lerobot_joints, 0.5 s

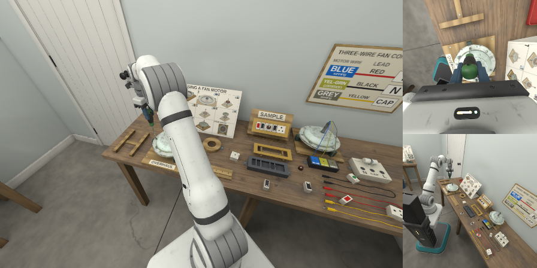R joints 5 37 72 0 70 -38, 693 -58 225, 1 0 -100, 55 -84 0, 31. Torso joints 466. Base. Head -35 43. Camera -9 103 706, 60 -42 -68, -57 -82 0
{"j1.pos": 5.3, "j2.pos": 37.4, "j3.pos": 71.8, "j4.pos": 0.1, "j5.pos": 70.4, "j6.pos": -38.4, "grip.pos": 28, "t1.pos": 466.4, "forward.pos": 0.0, "left.pos": 0.0, "turn_left.pos": 0.0, "pan.pos": -34.8, "tilt.pos": 42.6}

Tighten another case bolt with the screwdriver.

{"j1.pos": 5.5, "j2.pos": 38.1, "j3.pos": 71.7, "j4.pos": 0.2, "j5.pos": 70.1, "j6.pos": 31.4, "grip.pos": 20, "t1.pos": 465.9, "forward.pos": -0.3, "left.pos": 0.0, "turn_left.pos": 0.0, "pan.pos": -34.8, "tilt.pos": 42.6}
